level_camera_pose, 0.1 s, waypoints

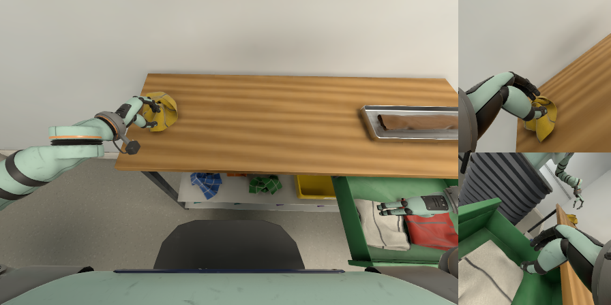R 452 519 88, -14 99 1, -99 -14 7, 34, tips 12 16 105, 18 63 105, 4 63 105. L -209 394 326, 29 87 39, -10 43 -90, 24, tips 13 -21 104, 18 -57 105, 3 -58 105. Base. Head 0 55. Camera 1356, 0 88 47, 100 0 0
R613630272486599501401486507034t500500500i500500500m500500500 L448598332529587539490543410024t500500500i500500500m500500500 B500500500 E500500

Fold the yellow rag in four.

R613620274487599501401487506029t501504500i500498500m500499500 B500501500
